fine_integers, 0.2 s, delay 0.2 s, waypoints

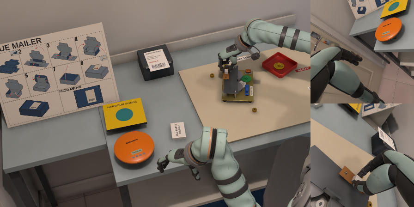R 431 -465 71, 0 0 -100, 97 24 0, 1, tips 13 31 104, 14 51 105, 5 38 53. L 392 102 194, 0 0 -100, -100 0 0, 81, tips 13 10 103, 18 -89 104, 3 -89 105. Base. Camera 83 775 1222, 33 -62 -71, -92 -39 -8
43089,-46464,7146,19377,24723,74,81,1292,3081,10405,1354,5061,10498,535,3784,5307,39152,10236,19355,22208,-22219,-39,8060,1277,1032,10332,1780,-8901,10427,344,-8949,10526,0,0,0

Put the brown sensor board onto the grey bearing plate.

43057,-46468,6695,19222,24747,-22,0,1364,3980,10103,1483,4144,10202,534,3789,5303,39165,10233,19350,22209,-22219,-16,8060,1277,1031,10332,1780,-8901,10427,344,-8949,10526,15,4,5
